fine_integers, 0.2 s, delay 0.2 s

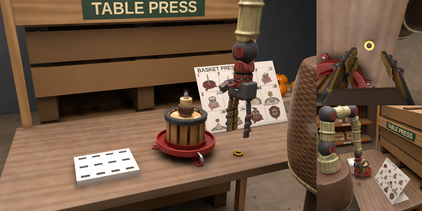R 326 176 105, -1 0 -100, -99 -14 1, 58. Base. Camera -473 778 526, 89 -33 -32, -35 -94 -2
32583,17631,10492,23654,-20635,-78,5839,0,0,0

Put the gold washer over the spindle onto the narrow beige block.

32486,17442,6474,23523,-20898,-11,5842,1,-1,0
